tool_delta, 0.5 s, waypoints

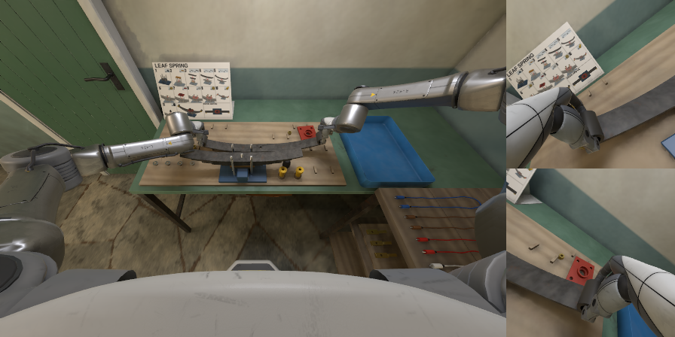R 315 570 559, 0 100 1, 7 -1 100, 0, tips 19 43 120, 19 61 121, 7 48 74, -11 44 65. L -246 606 578, 0 100 2, 1 2 -100, 0, tips 19 -43 120, 19 -62 122, 7 -48 73, -11 -44 64. Base. Head 0 55. Camera 689, 0 82 57, 100 0 0

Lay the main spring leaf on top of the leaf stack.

R514480404500501499500t502523490i505478487m500500495r500502495 L485522397501498500500t502478490i504523486m500499496r500497496
